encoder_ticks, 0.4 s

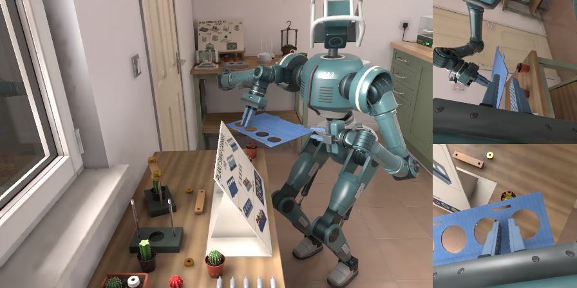R joints 86 28 -72 119 -113 104 84, 441 -69 963, 46 0 -89, 0 -100 0, 14. L joints -6 28 19 132 -65 89 -141, 287 155 952, 2 -99 -15, 1 15 -99, 20. Torso joints 304. Base. Camera 1224 983 1475, -47 -78 -41, -84 54 -6
3028,2369,1224,3405,758,3232,3002,14,1976,2361,2267,3552,1311,3061,445,20,304,0,0,2048

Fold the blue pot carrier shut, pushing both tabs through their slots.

3028,2368,1224,3404,758,3232,3002,11,1944,2277,2214,3545,1294,3026,387,20,304,0,0,2048
